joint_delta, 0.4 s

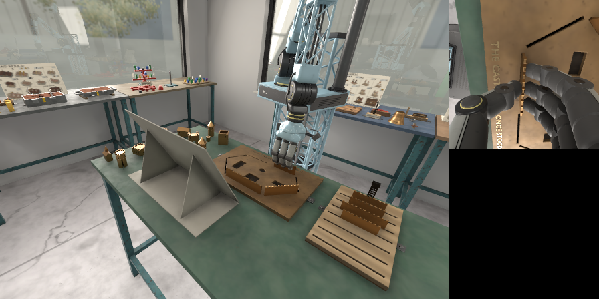R joints -51 34 -3 140 -14 2 46, 353 314 55, 8 3 -100, 95 29 9, 0, tips 0 -14 175, 30 9 177, 0 8 178, -30 8 178. Torso joints 608. Base. Camera 948 793 483, -46 -75 -47, -86 51 3

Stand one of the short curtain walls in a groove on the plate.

R498506498499501494500500t500508497i500495498m500494498r500496498 B500500500
